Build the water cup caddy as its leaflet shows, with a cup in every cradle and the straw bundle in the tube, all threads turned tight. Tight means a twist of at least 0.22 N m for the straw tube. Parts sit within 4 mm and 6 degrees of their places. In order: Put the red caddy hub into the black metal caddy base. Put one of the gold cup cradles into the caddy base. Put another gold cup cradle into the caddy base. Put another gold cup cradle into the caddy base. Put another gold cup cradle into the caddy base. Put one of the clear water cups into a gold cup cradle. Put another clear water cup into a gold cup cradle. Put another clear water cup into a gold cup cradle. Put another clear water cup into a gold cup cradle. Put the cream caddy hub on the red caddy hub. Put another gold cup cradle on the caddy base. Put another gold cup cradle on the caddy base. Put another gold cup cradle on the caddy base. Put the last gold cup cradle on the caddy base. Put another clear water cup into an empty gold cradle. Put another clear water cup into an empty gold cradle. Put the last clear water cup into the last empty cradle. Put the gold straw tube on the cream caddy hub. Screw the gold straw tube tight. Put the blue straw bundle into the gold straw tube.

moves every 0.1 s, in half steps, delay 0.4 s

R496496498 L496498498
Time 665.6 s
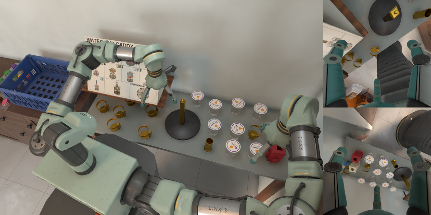C555 R582679334500600500410500544142t500418647i571541647m429541647e559627267 L482689406500600500590500456142t500582647i571459647m429459647e414639421

hold
R497498497
R497498492502502501500
R499500488502504501500
R498500484504506502500
R498500479505506504500
R498502475506508505500
R495504472506508507500e500518476
R495508472507510508500e500520471
R493510471507510510500
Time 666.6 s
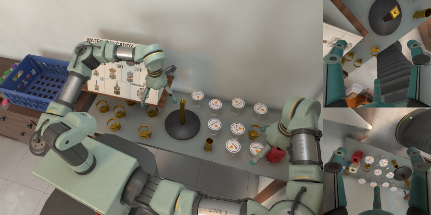C555 R583679333499600501411499545142t500418647i571541647m429541647e559628266 L482689406500600500590500456142t500582647i571459647m429459647e414639421

R491514472508510510500
R489518471509510513500
R487520475509510513500
R483524479510508516500
R478526486510508516500
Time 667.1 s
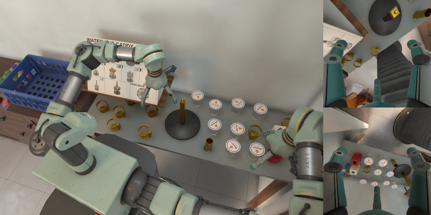C555 R582681327494600507414491551142t500418647i571541647m429541647e559632259 L482689406500600500590500456142t500582647i571459647m429459647e414639421

R475528493511506518500
R471528500511504518500
R468528508511500518500e513564495
R462526516511498518500e516568503
R458524525511496518500e520572514
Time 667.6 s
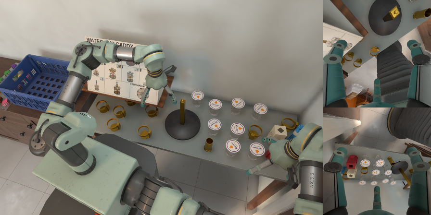C555 R580686323486598514419480555142t500418647i571541647m429541647e560643252 L482689406500600500590500456142t500582647i571459647m429459647e414639421

R455520532510494518500e522570523
R451516540510490518500e525564533
R449510545509486515500e525558542
R447504550509484513500
R443498553508484512500e524548555
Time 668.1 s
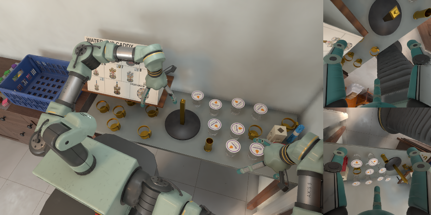C555 R574691326473594522423465553142t500418647i571541647m429541647e562655250 L482689406500600500590500456142t500582647i571459647m429459647e414640421

R442492555507482510500e523536561 Le505500498
R440486554505480504500e524528568
R438480555504476502500e523514572 Le505502498
R436476554502474496500e524504579
R440476550501472492500e519492574 Le505500498
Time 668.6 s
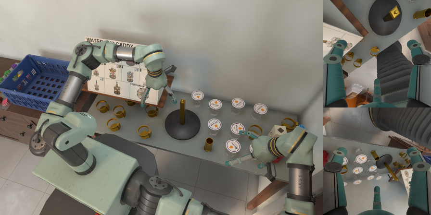C555 R564694335462589525423454544142t500418647i571541647m429541647e566666257 L482689406500600500590500456142t500582647i571459647m429459647e414639421

R444476543501472487500e514482572 Le505500498
R448478538501470483500e511476568
R451478531498468479500e508468565
R455478526497468477500e505460566
R460480519497468472500e502456558
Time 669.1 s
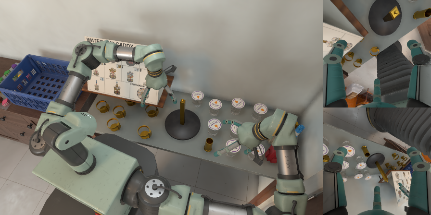C555 R551691347458588519416453529142t500418647i571541647m429541647e570669271 L482689406500600500590500456142t500582647i571459647m429459647e414639421

R465480515497470472500e499454555
R469482510497472472500e496450547
R474482508497474472500e494450541
R480482506497476472500e494452532
R483482503496478474500e492454532
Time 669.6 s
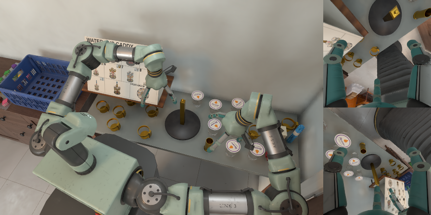C555 R543687353468594510406468510142t500418647i571541647m429541647e572662284 L482690406500600500590500456142t500582647i571459647m429459647e414639420

R487482501497480477500e490454526
R489484500496484479500e491458520
R492486499497486481500
R493486497497490483500
R495488498498492486500
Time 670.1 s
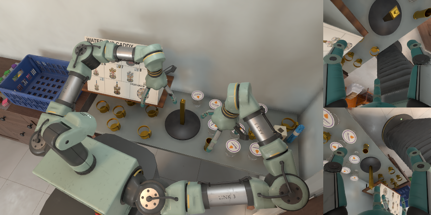C555 R539685355484599504401484494142t500418647i571541647m429541647e571652291 L482689406500600500590500456142t500582647i571459647m429459647e414639420

R495490498498494490500
R496492498499496493500
hold
hold
hold
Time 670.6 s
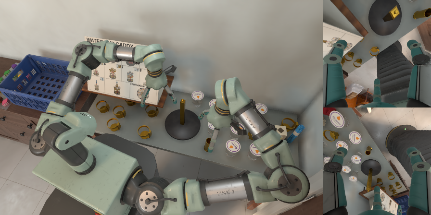C555 R539682354497600501401497485142t500418647i571541647m429541647e570645294 L482689406500600500590500456142t500582647i571459647m429459647e414639420

hold
hold
R495496498
R493494497
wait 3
L498496499
R498488499e497486501 L498488499e503494499
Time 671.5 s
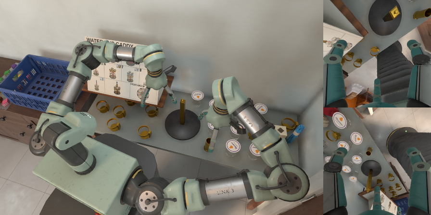C555 R538681354500600500401500483142t500418647i571541647m429541647e569644295 L482689406500600500590500456142t500582647i571459647m429459647e414639420

R498474499e497470501 L496474498e503480499
R496454500e497454501 L496454498e503462499
R496438500e498444504 L496436498e503446497
R496434498e498442504 L496434498e503442497
R496438498e500444504 L496438498e503444499
R498442499e500446504 L496444498e503446499
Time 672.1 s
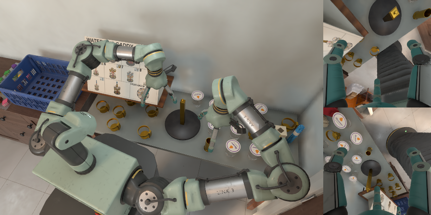C555 R538681354500600500401500483142t500418647i571541647m429541647e569642295 L482689406500600500590500456142t500582647i571459647m429459647e414638420

R498444499e500446504 L496444498e502448501
R498442499e501446503 L496444498e502448501
R496444498e501446503 L496446498e504448502
R496454498e503452503 L496456498e503456503
Re503470503 L496472498
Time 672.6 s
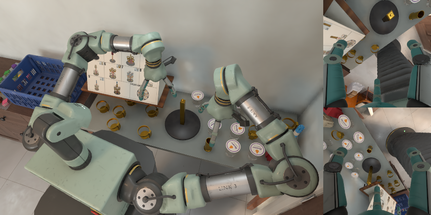C555 R538669354500600500401500483142t500418647i571541647m429541647e569631295 L482677406500600500590500456142t500582647i571459647m429459647e414627420

hold
R496496498
hold
hold
hold
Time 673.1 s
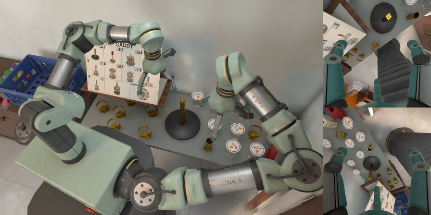C555 R538658354500600500401500483142t500418647i571541647m429541647e569620295 L482666406500600500590500456142t500582647i571459647m429459647e414617420

L496496498
B500500503
B499500511
B498500524
B496500537
B495500548
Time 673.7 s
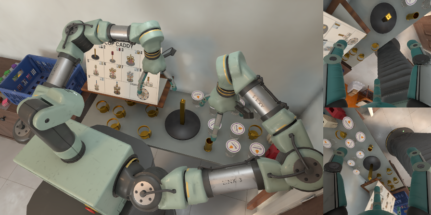C555 R538658354500600500401500483142t500418647i571541647m429541647e569620295 L482666406500600500590500456142t500582647i571459647m429459647e414616421

B494499558
B494499567
B493499573
B493499576
B492499578
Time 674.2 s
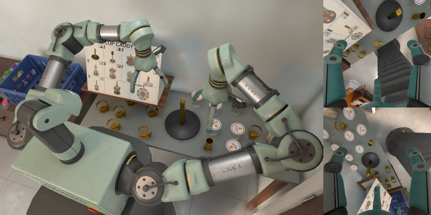C555 R532658364500600500404500473142t500418647i571541647m429541647e569620308 L471666410500600500594500466142t500582647i571459647m429459647e401616417

B492500578
B493500575
B494499569
B494499562
B494500553
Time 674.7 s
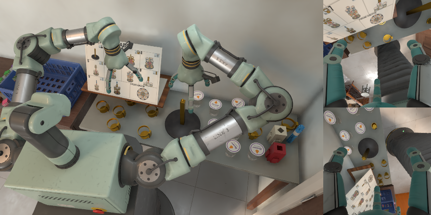C555 R513658386500600500414500449142t500418647i571541647m429541647e563620342 L442666414500600500600500492142t500582647i571459647m429459647e372616403

B496500543
B497499531
B498500518
hold
hold
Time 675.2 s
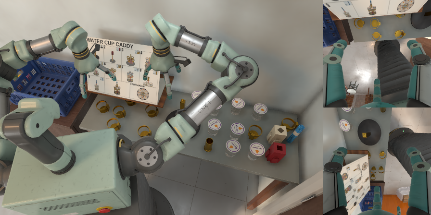C555 R489658401500600500429500430142t500418647i571541647m429541647e549620370 L414666410500600500599500516142t500582647i571459647m429459647e350616383

hold
hold
hold
R518500490500496500500t500502500i498499500m502499500
R541506483500492500500t500511500i491495500m509495500
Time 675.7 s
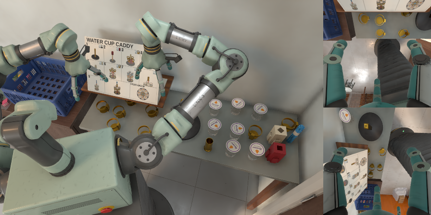C555 R483658403500600500434500425142t500418647i571541647m429541647e544620376 L407666408500600500598500522142t500582647i571459647m429459647e345616377

R578516474500484500500t500512500i490494500m510494500
R609526463500474500500t500510500i491495500m509495500
R632532456500466500500t500507499i491495499m509495499
R640538451500460500500t500506500i491495500m509495500
R640538451501456498500t500505500i491494500m509494500
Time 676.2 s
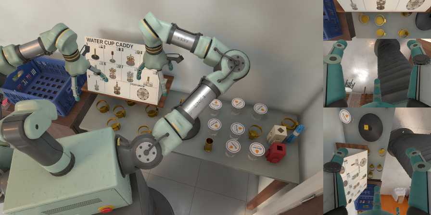C555 R486659403500600500435500424140t500422647i567539647m433539647e546621374 L407666409500600500598500522142t500582647i571459647m429459647e345616377

R633538453501454498500t500506500i490494500m510494500
R617534460501458498500t500507500i491495500m509495500
R597530465498464499500t500508500i496498500m504498500
R583526472498468499500t500508500i497499500m503499500
R583526472499468497500t500500501i495497499m505497499
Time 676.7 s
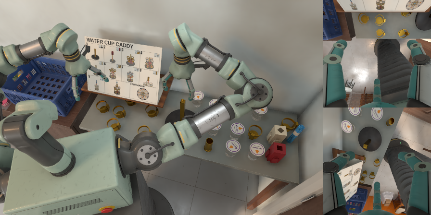C555 R508664396499600500451499413110t500435647i553531647m446531647e562634354 L408666408500600500598500522142t500582647i571459647m429459647e345616377

R598530467501460498500t500511499i479488496m521488496e518522412
R615536460501454498500t500502500i501500500m499500500e517506394
R630540455501448498500t500503499i506503501m494503501e513492383
R635546453501444498500e507476382 Le504504502
R637546454501442498500e500466393 Le504504502
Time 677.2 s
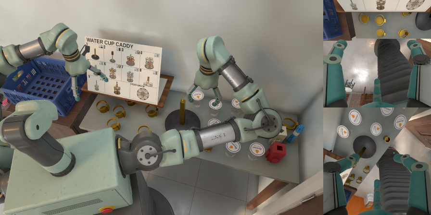C555 R532672388499600500478499403087t500446647i543525647m456525647e567648338 L407666409500600500598500522142t500582647i571459647m429459647e345616377

R637550454501442498500i501501500m499501500
R636552456503442499500
R636556456503444499500
R637560454503444499500e496498465
R637564454501446498500e497506477
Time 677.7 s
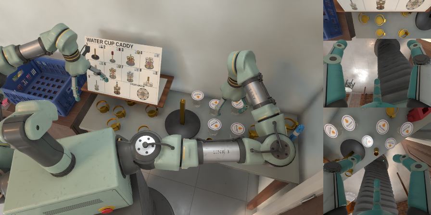C555 R557682380499600499513499401084t500450646i543525647m457525647e569646315 L407666408500600500598500522142t500582647i571459647m429459647e345617377

R635570453501448498500
R630578455501450498500
R622592458501452498500
R609604462502456496500e505532528
R590616470502460496500e505546537
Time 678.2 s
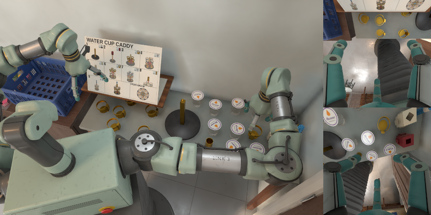C555 R585694371499600500551500414085t500450646i543525647m457525647e568644303 L407666408500600500598500522142t500582647i571459647m429459647e345617377

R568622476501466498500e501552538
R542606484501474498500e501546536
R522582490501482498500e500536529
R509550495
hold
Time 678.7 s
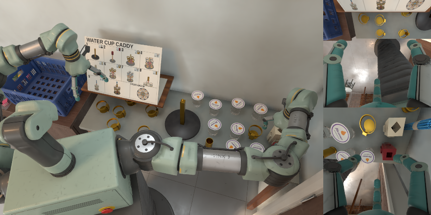C555 R609713363499600500575501434085t500450646i543525647m457525647e569648306 L407667408500600500598500522142t500582647i571459647m429459647e344617377

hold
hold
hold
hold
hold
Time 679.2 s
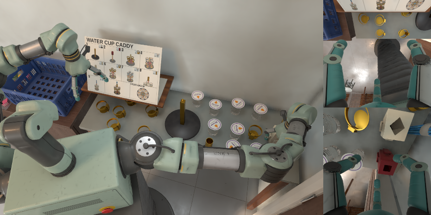C555 R615730362500600500583500444085t500450646i543525647m457525647e569655311 L407666409500600500598500522142t500582647i571459647m429459647e344617377

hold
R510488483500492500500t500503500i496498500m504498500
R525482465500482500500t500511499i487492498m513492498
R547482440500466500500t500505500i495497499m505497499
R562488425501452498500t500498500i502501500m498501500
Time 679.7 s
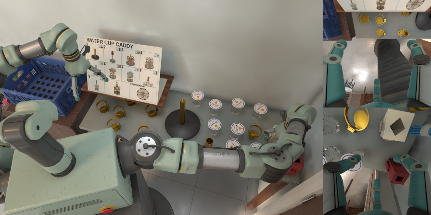C555 R615730362500600500583500444085t500450646i543525647m457525647e569655311 L407666408500600500598500522142t500582647i571459647m429459647e344617377

R562500425501452498500t500495501
R549510439501462498500
R528510462500476500500
R513504482
hold
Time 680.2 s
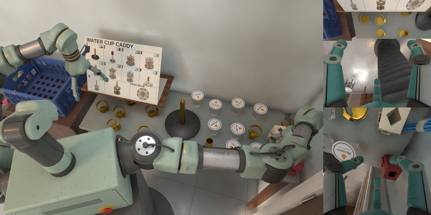C555 R621728354500600500591500458071t500455646i537521646m463521646e569653310 L407666408500600500598500522142t500582647i571459647m429459647e344617377

hold
hold
hold
R501506494
R502514490
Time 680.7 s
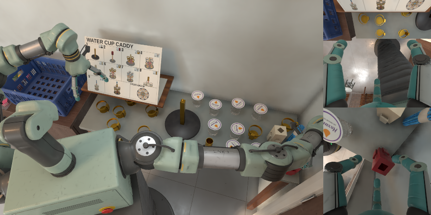C555 R628730347500600500597500475079t500452647i541524646m459524646e569654312 L407666409500600500598500522142t500582647i571459647m429459647e344617377

R502530490
R501538492t500504500i496498500m504498500e494534517
R501538494t500512500i490494500m510494500
R500530496t500512500i490494500m510494500
R497518497t500505500i497498500m503498500
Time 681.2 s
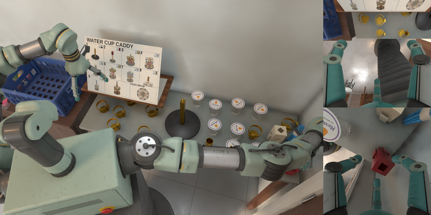C555 R629731346500600500597500475079t500452647i541524646m459524646e569655312 L407666408500600500598500522142t500582647i571459647m429459647e344617377

Rt500508498i489494497m511494497
Rt500519493i475486490m525486490
Rt500530487i463479479m538479479
Rt500524488i462481478m539481478
Rt500487505i499504502m501504502
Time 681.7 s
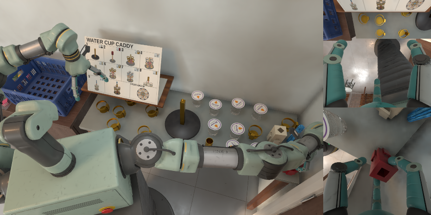C555 R629738345500600500597500475060t500463647i533519647m466519647e568660315 L407666408500600500598500522142t500582647i571459647m429459647e344617377

Rt500484507i499505503
Rt500483506i499506502m502506502
Rt500494502i496506501m504505501
Rt500501499i495505500m505505500
Rt500504499i494505500m506505500
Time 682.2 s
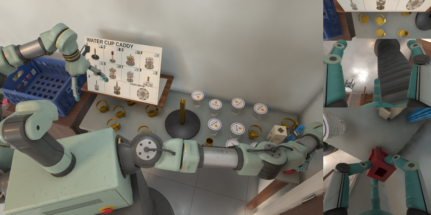C555 R629739346500600500597500475046t500475644i532511646m468511646e568660315 L407666408500600500598500522142t500582647i571459647m429459647e344617377

Ri493504499m507504499
Ri493502499m508503499
R497484497i492501499m508501499
R494462499i492500498m509500499
R478430514500506500500i491499498
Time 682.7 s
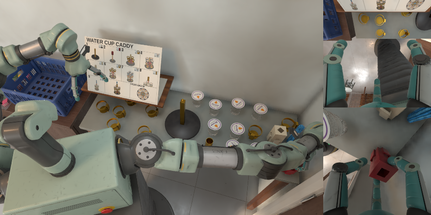C555 R629738346500600500597500475056t500466647i532518648m468518647e568660315 L407666408500600500598500522142t500582647i571459647m429459647e345617377

R454398534500514500500i490497498m510498498
R427384555500522500500i490497497m511497497e501438454
R407382570500530500500i489496497m511496497e500444465
R395390582500534500500i489496497m512495497e498458479
R391400587500538500500i488496497m512495497e499464497 Le509500504
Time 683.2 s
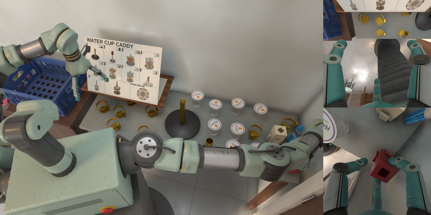C555 R628733347500600500596500473057t500467647i532520648m468521648e569657312 L408666409500600500598500522142t500582647i571459647m429459647e345617377

R386408587500540500500m513496497e500474509
R383414585500544500500i487496496m513496496
R379416584500546500500i486496496m514496496
R375418582500548500500
R371420578500550500500i485497496m514497496e505496553
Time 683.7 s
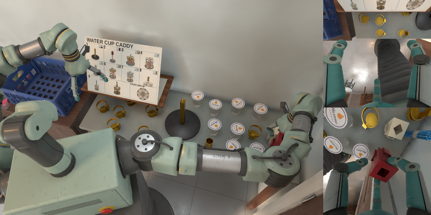C555 R609711362500600500588500453055t500467647i532518647m469518648e568646305 L407666408500600500598500522142t500582647i571459647m429459647e344617377

R370424575500550500500m515497496
R368426570502552501500i484497496
R367430567502554501500i483497496m516498495
R362434563501556503500
R357438559499556502500i483497495m517498495
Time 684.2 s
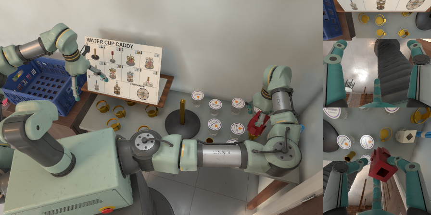C555 R585695380501600500569499427053t500467647i532517647m469516647e569642310 L407666408500600500598500522142t500582647i571459647m429459647e344617377

R354444555499556502500i482497495m517498495
R352448552500556500500i481497495m518498495
R348456550500554500500
R345462546500554500500i480497495
R342470545500552500500i480497494m519498494
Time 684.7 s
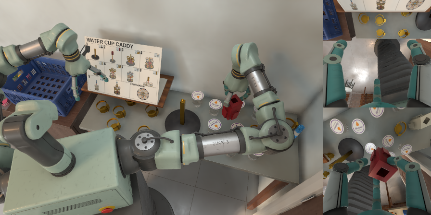C555 R558682394500600500537500407053t500467647i532517647m469516647e569642325 L407666408500600500598500522142t500582647i571459647m429459647e344617377

R341478542500550500500i479497494e447500632
R342488539499548502500m520498494e439494626
R347496537499544502500e437486614
R377506530502538501500i478496493m521499494e443488593
R416514521502530501500e459496563
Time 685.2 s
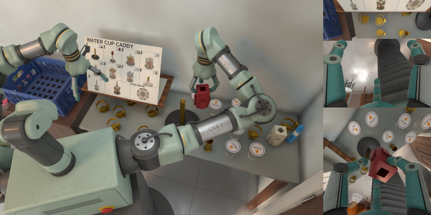C555 R527674405501600500500500400053t500467647i531517647m469516647e564643349 L407666409500600500598500522142t500582647i571459647m429459647e345617377

R454514510i477496493
R479510502499510502500m522498494
R492502499i476496493
hold
Ri475497492m523498493
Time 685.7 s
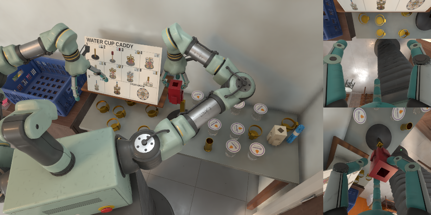C555 R502675412501600500473500404053t500467647i531517647m469517647e554641370 L407666409500600500598500522142t500582647i571459647m429459647e345617377

Rm524498493
hold
R499496497i474497491m525497492
hold
R505496498
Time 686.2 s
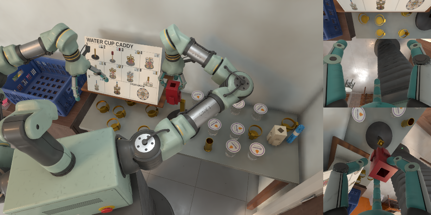C555 R501677413500600499471499404053t500467647i531516647m469517647e552641372 L407666408500600500598500522142t500582647i571459647m429459647e345617377

R513496499i473496491m526497492
R528496502m526497491
R542496504500502500500m527497491
R550500505i472496490m527496491
R550504505502504501500
R540510503m528496490
